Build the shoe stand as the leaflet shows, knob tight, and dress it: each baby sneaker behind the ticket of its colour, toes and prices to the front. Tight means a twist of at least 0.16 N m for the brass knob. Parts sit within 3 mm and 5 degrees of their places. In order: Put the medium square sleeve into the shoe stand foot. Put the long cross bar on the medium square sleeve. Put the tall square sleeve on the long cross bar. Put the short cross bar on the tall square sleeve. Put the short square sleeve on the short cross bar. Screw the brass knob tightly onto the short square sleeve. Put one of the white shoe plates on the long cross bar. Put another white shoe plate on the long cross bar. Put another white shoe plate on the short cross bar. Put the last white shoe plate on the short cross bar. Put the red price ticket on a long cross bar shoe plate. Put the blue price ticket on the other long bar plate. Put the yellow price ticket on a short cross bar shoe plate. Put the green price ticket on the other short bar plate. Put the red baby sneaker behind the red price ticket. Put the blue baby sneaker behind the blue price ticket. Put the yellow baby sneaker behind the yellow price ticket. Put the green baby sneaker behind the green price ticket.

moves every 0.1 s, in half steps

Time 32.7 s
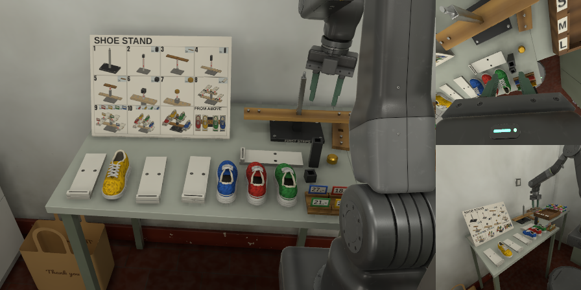C536 R571628465494599491593503462044e562513397

R497566470515466492500
R499568483508480494500
R500564492504492498500
R500548497
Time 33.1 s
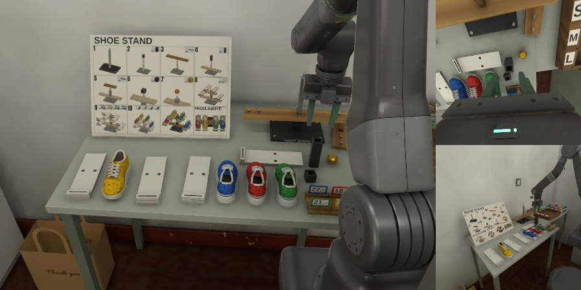C536 R570644460500600500599500485044e560515401

R500528497
R500512497
hold
hold
hold
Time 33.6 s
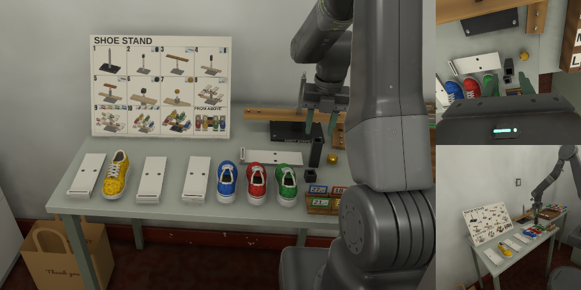C536 R570649460499600500599501484044e560517403

hold
R501514499501500499496
R501530499500498497500
R501540499
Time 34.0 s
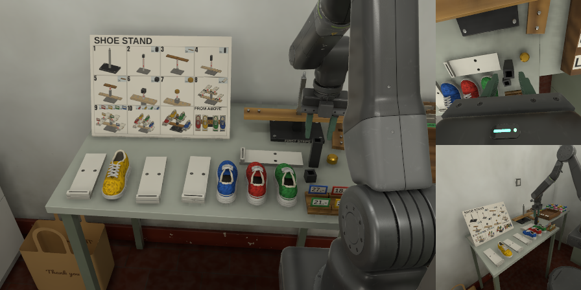C536 R571653460501600500599499485044e560519406

R501542499
R503534497
R500520497
R500508497
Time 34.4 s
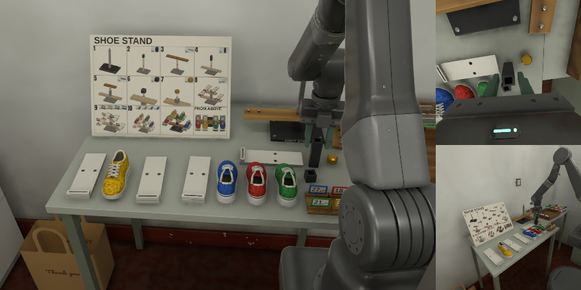C536 R571660460501600500599499485040e559523411

hold
hold
R501498499501500501474
hold
R499500499500500500500
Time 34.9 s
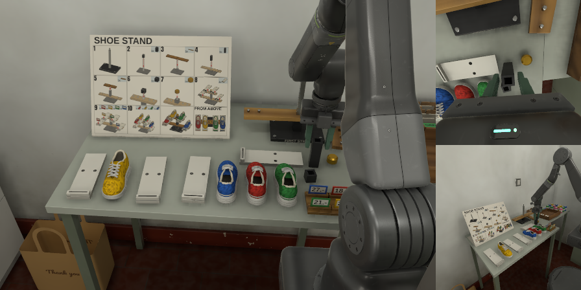C536 R571660460500600500599500485040e559523411

R499500499
hold
hold
hold
hold
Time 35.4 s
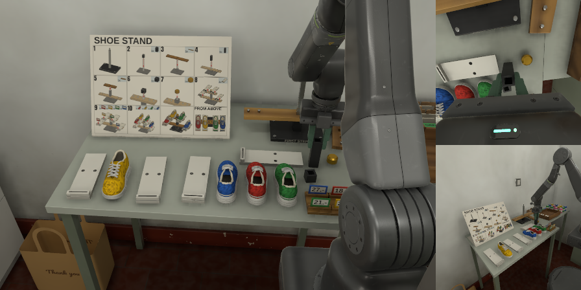C536 R571660460500600500599500485025e559523411

R500482500
R499460499
R499432499
R500412503
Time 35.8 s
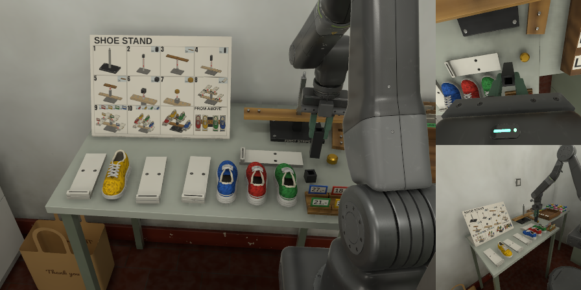C536 R570649460500600500599500485025e560518405

R499400513
R499400524
R497404538500498500500
R495410550
